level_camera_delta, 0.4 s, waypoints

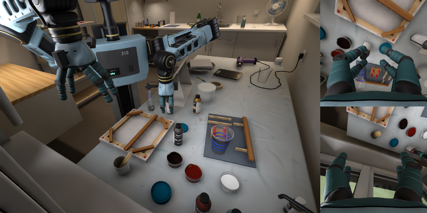R -205 195 360, 0 100 0, 99 0 -17, 112, tips 19 -66 131, 19 66 131, -19 66 131, -19 -66 131. L 10 409 576, 2 100 -2, 7 1 100, 30, tips 18 23 131, 19 -23 131, -19 -23 131, -19 23 131. Base. Camera 602, -3 57 82, 100 6 0

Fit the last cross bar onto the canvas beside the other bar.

R501500500500500500500i500500500m500500500 L639510494501556499499i500501500m500500500r500500500 B500500500
